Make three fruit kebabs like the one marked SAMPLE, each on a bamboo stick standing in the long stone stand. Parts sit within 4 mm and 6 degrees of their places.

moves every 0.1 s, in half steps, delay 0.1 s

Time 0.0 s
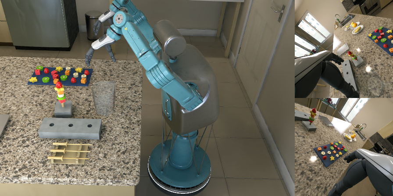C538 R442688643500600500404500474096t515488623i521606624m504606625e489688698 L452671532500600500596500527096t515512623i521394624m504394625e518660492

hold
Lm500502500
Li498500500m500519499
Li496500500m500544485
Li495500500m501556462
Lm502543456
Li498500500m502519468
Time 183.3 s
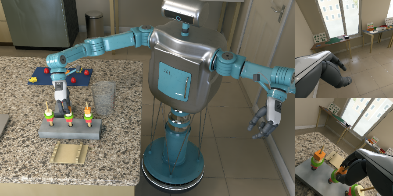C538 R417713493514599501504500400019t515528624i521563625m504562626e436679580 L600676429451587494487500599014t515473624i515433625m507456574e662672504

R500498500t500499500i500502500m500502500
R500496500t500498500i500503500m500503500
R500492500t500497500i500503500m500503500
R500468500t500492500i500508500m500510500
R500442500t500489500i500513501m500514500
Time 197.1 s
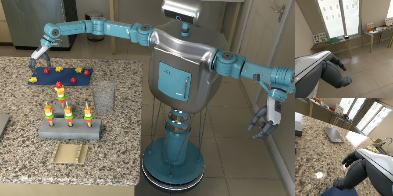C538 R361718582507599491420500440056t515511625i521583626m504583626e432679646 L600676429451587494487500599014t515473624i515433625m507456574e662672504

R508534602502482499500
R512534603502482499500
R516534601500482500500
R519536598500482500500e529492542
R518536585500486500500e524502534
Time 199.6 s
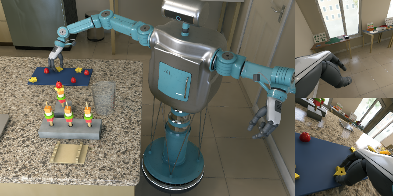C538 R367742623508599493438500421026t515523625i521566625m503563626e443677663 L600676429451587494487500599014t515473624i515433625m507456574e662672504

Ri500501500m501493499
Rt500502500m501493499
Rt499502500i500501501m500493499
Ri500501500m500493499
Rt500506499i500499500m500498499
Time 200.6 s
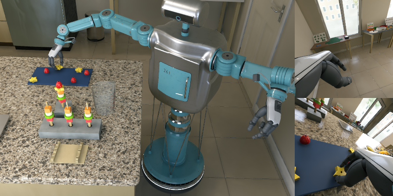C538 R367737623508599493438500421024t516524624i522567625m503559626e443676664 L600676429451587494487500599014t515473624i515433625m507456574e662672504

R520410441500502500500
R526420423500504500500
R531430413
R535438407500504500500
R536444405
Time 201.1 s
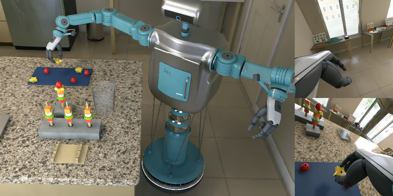C538 R373716605508599493437500423024t516524624i522567625m504559627e445673665 L600676429451587493487500599014t515473624i515433625m507456574e662672504

R535448403500504500500
R534450401
R535454398497504499500
R537458397497504499500
R537460397
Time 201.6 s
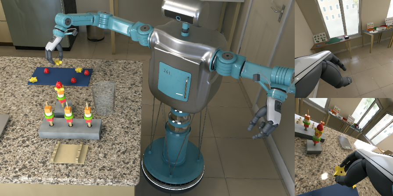C538 R382703580508599493434500425024t516524624i522567625m504559627e438675657 L600676429451587494487500599014t515473624i515433625m507456574e662672504

R537462397500504500500
R537464396500504500500
R538466395500504500500e471498415
R538468395500504500500e476494406
R538468395498504501500e482492404
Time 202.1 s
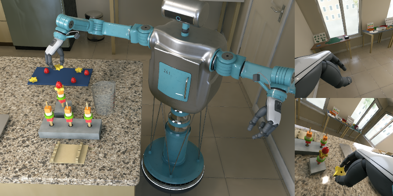C538 R392694552508599493431500427024t516524624i522567625m504559627e429677637 L600676429451587493487500599014t515473624i515433625m507456574e662672504

R538474393498504501500e489492399
R538478393500504500500e496486401
R539480390500504500500
R540484392
R540488392498504501500
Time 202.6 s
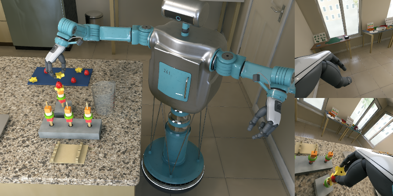C538 R402687524507599493429500430024t516524624i522567625m504559627e427674611 L600676429451587494487500599014t515473624i515433625m507456574e662672504

R540498392
R540506392498504501500
R535522403501504502500
R528540423
R517544450498502501500
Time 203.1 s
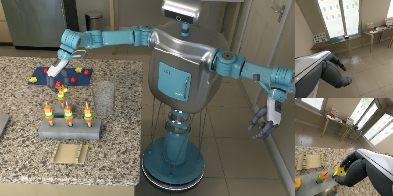C538 R411689497507599493426500432024t516524624i522567625m504559627e434671585 L600676429451587493487500599014t515473624i515433625m507456574e662672504

R507532478
R500514496t498507499i499497499m500494497
R500504500
hold
hold
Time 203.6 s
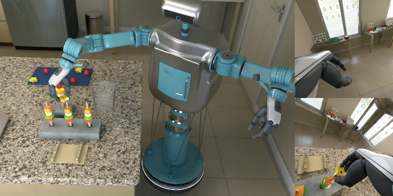C538 R413695492507599492426499433024t516523625i521566625m504558626e436674580 L600676429451587494487500599014t515473624i515433625m507456574e662672504

hold
hold
R510502503502500499500
R517506506
R515512505
R508516503
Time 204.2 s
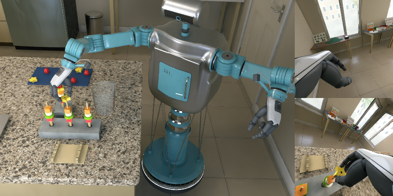C538 R415696493507599492426500433024t515523625i521566625m504558626e435675581 L600676429451587494487500599014t515473624i515433625m507456574e662672504

R503516501
R500512500
hold
R500502500
hold
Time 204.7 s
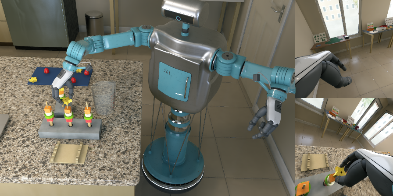C538 R416699493507599492426500433024t515523625i521566625m504558626e435677582 L600676429451587494487500599014t515473624i515433625m507456574e662672504

hold
R500522500e497504503
R500540500
R500542500
R500530500
R500516500
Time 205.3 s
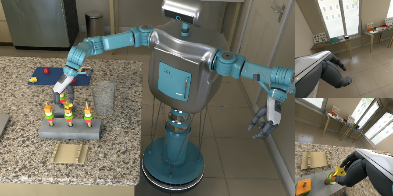C538 R416706493507599492426500433024t515523625i521566625m504558626e434679583 L600676429451587494487500599014t515473624i515433625m507456574e662672504

R500506500
hold
hold
R500498500t499506499i500499500m501496498
Rt500502500m500499500
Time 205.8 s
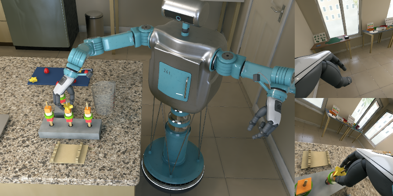C538 R416707493507599492426500433024t515523625i521566625m504558626e434680584 L600676429451587494487500599014t515473624i515433625m507456574e662672504

Rt500499500i500501500m500501500
R500498500t500499500i500501500m500501500
Rt500498500i500502500m500502500
R500492500t500497500i500503500m500502500
R500468500t500495500i500507500m500507499
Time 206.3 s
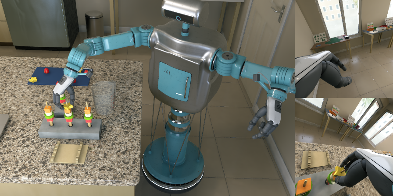C538 R416707493507599492426500433028t516521625i522568625m504561627e434680584 L600676429451587494487500599014t515473624i515433625m507456574e662672504

R501438502t500491500i499514500m500518499
R498414516t500488500i500516500m500520499
R494406534500498500500t500492499i500509500m500516499
R489422565500494500500t499498499i500502500
R487446589500490500500e471482574
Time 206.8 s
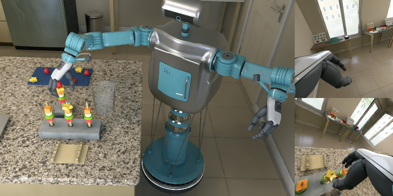C538 R415688498507599492427500432059t516509624i521584625m504582625e434673583 L600676429451587494487500599014t515473624i515433625m507456574e662672504

R483474605500490500500
R483494612502488499500
R484512614502488499500
R483520612502488499500
R485528609501488497500
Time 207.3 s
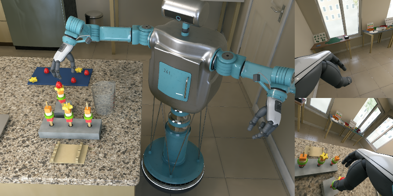C538 R411684526507599493434500425058t515510624i521583625m504583625e427673607 L600676429451587494487500599014t515473624i515433625m507456574e662672504

R485532609501488497500
R484536607500490500500
R486540606500490500500
R485542605502490499500
R484544603501490497500
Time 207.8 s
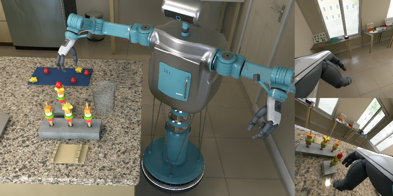C538 R408694554508599494442500419058t515510624i521583625m504583625e430677638 L600676429451587494487500599014t515473624i515433625m507456574e662672504

R484546603501488497500
R484548603500488500500
R486550602500490500500e561476584
R485550600500492500500
R485552598500490500500
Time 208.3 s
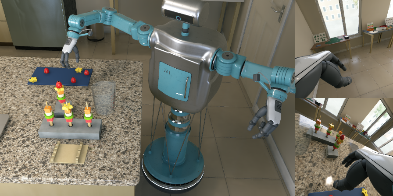C538 R404706581509599495450500414058t515510624i521583625m504583625e444672665 L600676429451587494487500599014t515473624i515433625m507456574e662672504

R485556598502490499500
R485556598502490499500
R486558598502490499500
R486560596500490500500
R486562591500490500500
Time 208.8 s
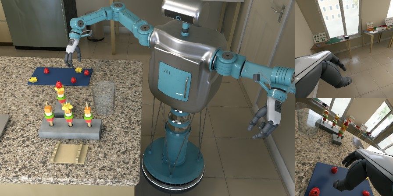C538 R401721607510599496457500410058t515510624i521583625m504583625e457669677 L600676429451587494487500599014t515473624i515433625m507456574e663672504

R488558580501490502500
R490552564
R494536539502496499500
R498518516
R499506503
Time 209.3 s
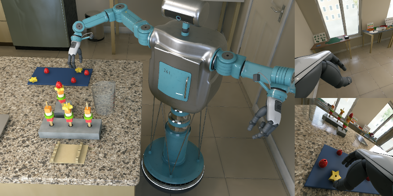C538 R398733623510599496463500407058t515510624i521583625m504583625e462672680 L600676429451587494487500599014t515473624i515433625m507456574e662672504

hold
hold
R501512497t500504500i500497500m500498500
R505524496501498502500t500507500i500495500m500495500
R503532497i500495500
R501534497t500505500i500495500m500495500
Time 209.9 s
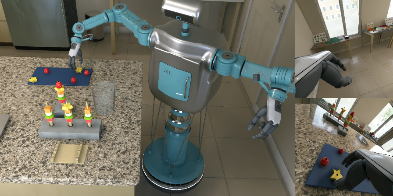C538 R398736623510599497463500407053t515513624i521580625m504582625e461672680 L600676429451587494487500599014t515473624i515433625m507456574e662672504

R499528498t500504500i500495500m500496500
R500520500i500495500m500496500
R500510500t500503500i500495500m500496500
Rt500503500i500495500m500496500
Rt500503500i500495500m500496500
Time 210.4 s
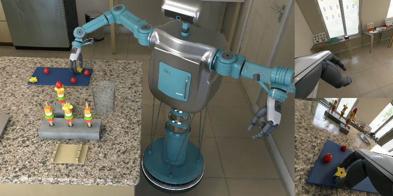C538 R399742623510599497464500407039t515519624i521573625m504575625e460674679 L600676429451587494487500599014t515473624i515433625m507456574e662672504

Rt500503500i500495500m500496500
Rt500503500i500495500m500496500
Rt500503500i500495500m500496500
Rt500504500i500495500m500496500
Rt500499500i500499500m500496500
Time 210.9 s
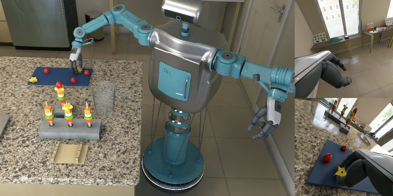C538 R399742622509599497464500407029t515523624i521566625m504569625e460674679 L600676429451587494487500599014t515473624i515433625m507456574e662672504

Ri500501500m500495500
hold
Rm500495500
Rm500495500
Rm501495500
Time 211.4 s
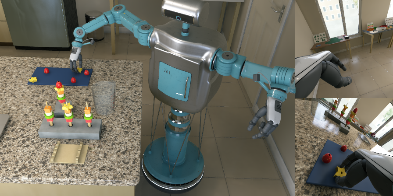C538 R399742622509599497464500407028t515521624i521566626m504564625e460674679 L600676429451587494487500599014t515473624i515433625m507456574e662672504

R500488500m501494500
R500466500m500494499
R505450485498502501500m500493499e508496505
R513446456498504501500m500493499
R522448429499506498500m500493499
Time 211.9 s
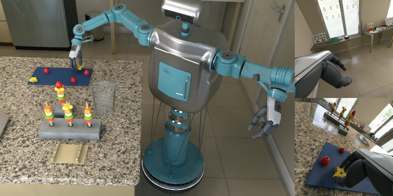C538 R399736622509600496463500407027t515520624i521566626m504558626e461673680 L600676429451587494487500599014t515473624i515433625m507456574e662672504

R527452410499510498500t500503500i500498500m500498499
R530454400500510500500t500508499i500496499m500498498
R530456396500510500500t500510499i500495499m501498498
R531460393500512500500t500510499i500495499m501496498
R531462393497512499500m501495498
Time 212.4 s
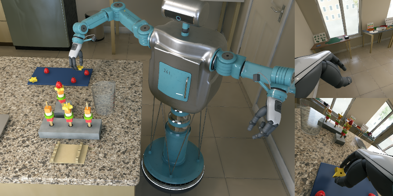C538 R405724599509600496456500410025t516521625i521564625m504557626e457668676 L600676429451587493487500599014t515473624i515433625m507456574e662672504

R531462393497512499500
R531464393497512499500
R531464393498512501500
R531466393500510500500
R531466393499510498500
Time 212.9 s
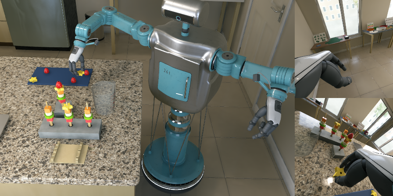C538 R413714571509599494447500415024t516521625i522564626m504557626e443672663 L600676429451587493487500599014t515473624i515433625m507456574e662672504

R531466393499512498500
R531466393498512501500e452528388
R533470393498512501500t499506499i499497499
R531470393500512500500t499507499
R533472393500510500500
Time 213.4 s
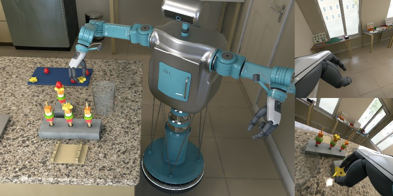C538 R421705543508599493439499421024t516521625i522564626m504557626e429680635 L600676429451587493487500599014t515473624i515433625m507456574e662672504

R533470391500510500500m500496498
R533472391498512501500
R533474391498512501500
R533476393499510503500e526476385
R533478397499510503500t499508498
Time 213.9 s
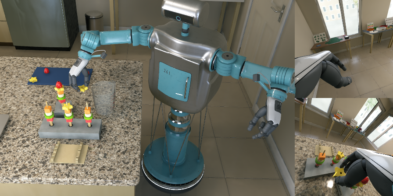C538 R429698514508599492431500428025t516521625i521564625m504557626e428680601 L600676429451587493487500599014t515473624i515433625m507456574e662672504

R529484405498510501500t500509498i500496499m500495498
R521494427
R511500461500504500500
R503502486t499507499
Rt499506499i499497499m501496498
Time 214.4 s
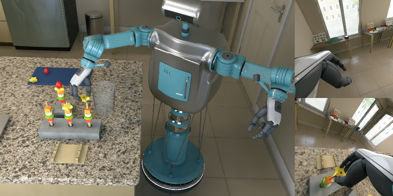C538 R435695493507599492426500433024t516522624i521564625m503557626e436675580 L600676429451587494487500599014t515473624i515433625m507456574e662672504

hold
R500502500
hold
hold
hold
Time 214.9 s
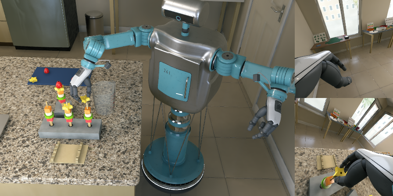C538 R435695493507599492426500433024t516521624i521564625m504557626e436675580 L600676429451587494487500599014t515473624i515433625m507456574e662672504

R509504501
R516506502
R514510503
R505514502
R500514500
R500512500
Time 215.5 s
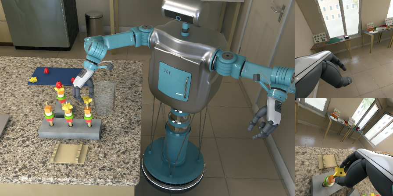C538 R438697493507599492426500433024t516521624i521564625m504557626e436677580 L600676429451587494487500599014t515473624i515433625m507456574e662672504

R500508500
hold
hold
hold
R500520500
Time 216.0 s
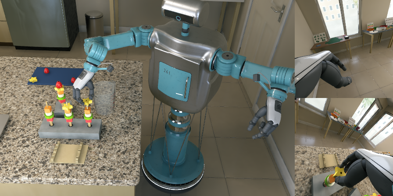C538 R438699493507599492426500433024t516521624i521564625m504557626e436678580 L600676429451587494487500599014t515473624i515433625m507456574e662672504

R500540500
R500542500
R500530500
R500516500
hold
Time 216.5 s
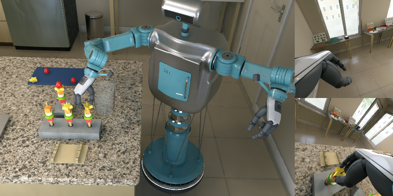C538 R438707493507599492426500433024t516521624i521564625m504557626e435682581 L600676429451587494487500599014t515473624i515433625m507456574e662672504

hold
Rt499505499i500498499m500497499
R500498500t500502500i500499500m500499500
Rt500499500i500501500m500501500
Rt500499500i500501500m500501500
R500498500t500498500i500502500m500502500
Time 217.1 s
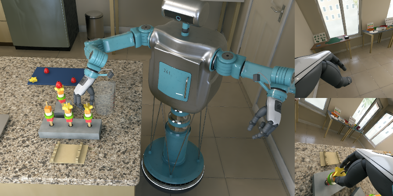C538 R438707493507599492426500433026t516520625i521564625m503558626e435682581 L600676429451587494487500599014t515473624i515433625m507456574e662672504

R500492500t500497500i500503500m500503500
R500466500t500495500i500507500m500508499e500474496
R497442503500502500500t500491500i500513500m501518499
R482428524500508500500t500488500i500515500m501519499
R462430547500516500500t500492500m501517500
